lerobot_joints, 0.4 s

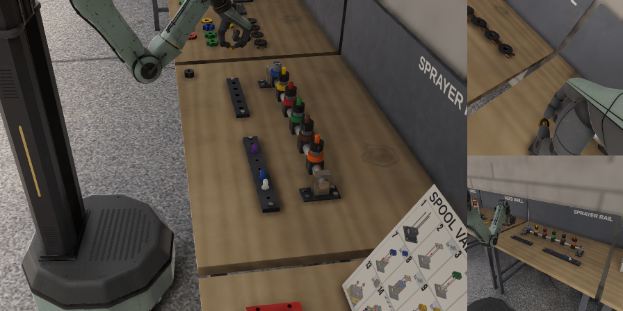R joints -27 21 117 -5 -112 7, 541 246 912, -16 -5 -99, 94 29 -17, 6, tips 22 37 129, 24 71 130, 8 53 76, -13 51 68. Torso joints 580. Base. Camera 502 -1509 1685, 2 82 -58, 100 -3 -1
{"j1.pos": -27.5, "j2.pos": 21.3, "j3.pos": 117.2, "j4.pos": -4.8, "j5.pos": -111.6, "j6.pos": 7.4, "grip.pos": 5, "thumb_x.pos": 22.5, "thumb_y.pos": 37.0, "thumb_z.pos": 128.7, "index_x.pos": 24.5, "index_y.pos": 70.6, "index_z.pos": 130.3, "middle_x.pos": 8.1, "middle_y.pos": 53.3, "middle_z.pos": 76.3, "ring_x.pos": -13.4, "ring_y.pos": 51.1, "ring_z.pos": 67.7, "t1.pos": 579.6, "forward.pos": 0.0, "left.pos": 0.0, "turn_left.pos": 0.0}

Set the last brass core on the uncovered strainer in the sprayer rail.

{"j1.pos": -18.4, "j2.pos": 28.5, "j3.pos": 111.6, "j4.pos": -2.7, "j5.pos": -113.1, "j6.pos": 3.6, "grip.pos": 0, "thumb_x.pos": 22.7, "thumb_y.pos": 41.3, "thumb_z.pos": 127.0, "index_x.pos": 25.2, "index_y.pos": 66.4, "index_z.pos": 128.5, "middle_x.pos": 8.2, "middle_y.pos": 52.9, "middle_z.pos": 76.6, "ring_x.pos": -13.3, "ring_y.pos": 51.1, "ring_z.pos": 67.6, "t1.pos": 579.6, "forward.pos": 0.0, "left.pos": 0.0, "turn_left.pos": 0.0}
